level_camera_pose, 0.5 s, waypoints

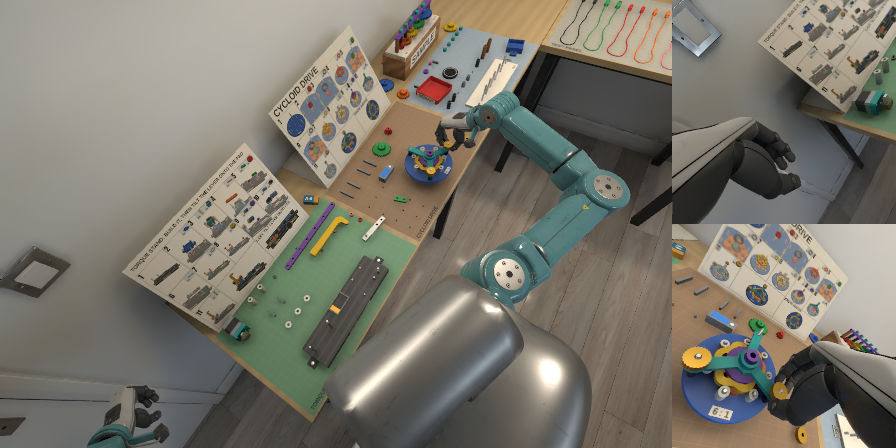R 232 828 695, 0 100 -1, -60 1 80, 18, tips 15 31 124, 24 66 124, 6 62 125. L -496 773 2, 0 100 0, 63 -1 -78, 16, tips 15 -31 125, 24 -63 126, 7 -63 126. Base. Camera 916, -11 87 47, 99 13 0
R558707424500600499440501580018t500500500i500500500m500500500 L376693250500600500563499422016t500500500i500500500m500500500 B500500500

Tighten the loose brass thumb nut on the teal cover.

R558707424500600500540500592003t500511497i499498499m500493497 Lt500501500
